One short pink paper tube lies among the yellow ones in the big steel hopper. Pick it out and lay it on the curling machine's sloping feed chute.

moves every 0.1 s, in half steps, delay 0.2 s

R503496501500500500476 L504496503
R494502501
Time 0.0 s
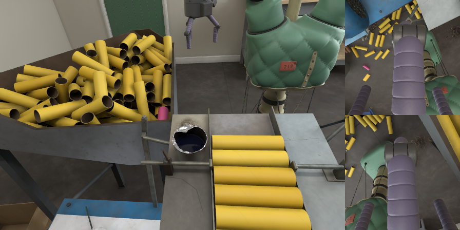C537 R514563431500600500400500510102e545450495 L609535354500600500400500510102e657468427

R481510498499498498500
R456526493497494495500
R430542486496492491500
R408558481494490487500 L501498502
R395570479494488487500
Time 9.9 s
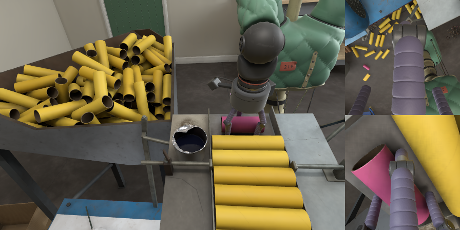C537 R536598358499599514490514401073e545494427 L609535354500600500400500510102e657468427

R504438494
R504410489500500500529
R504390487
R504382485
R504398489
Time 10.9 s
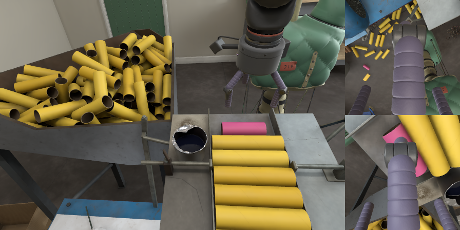C537 R537571355499599514490514401102e548485430 L609535354500600500400500510102e657468427

hold
hold
hold
hold
hold
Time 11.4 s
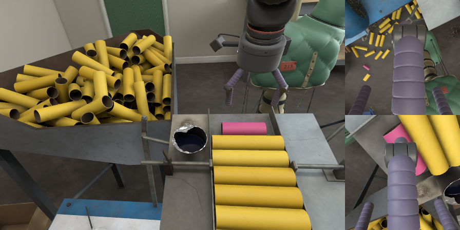C537 R537570354499599514490514401102e549485430 L609535354500600500400500510102e657468427

hold
hold
hold
hold
hold
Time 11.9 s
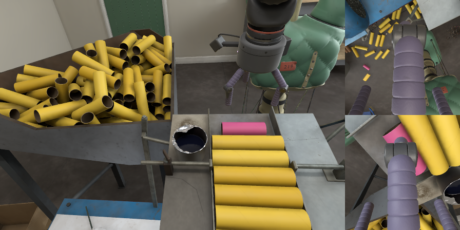C537 R537570354499599514490514401102e549485430 L609535354500600500400500510102e657468427

done
